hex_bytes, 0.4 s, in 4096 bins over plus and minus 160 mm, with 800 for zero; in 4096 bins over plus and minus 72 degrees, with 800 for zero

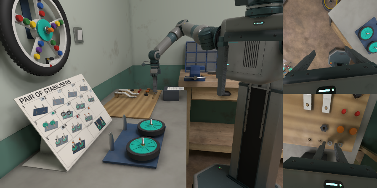R 89 396 1384, 0 100 0, 23 0 97, 38. L 243 137 402, 0 100 0, -72 0 70, 128. Base. Camera 442, -1 29 96, 100 4 0

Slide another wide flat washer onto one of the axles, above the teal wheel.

7FB807879800800800B36800800800800800800000800800800
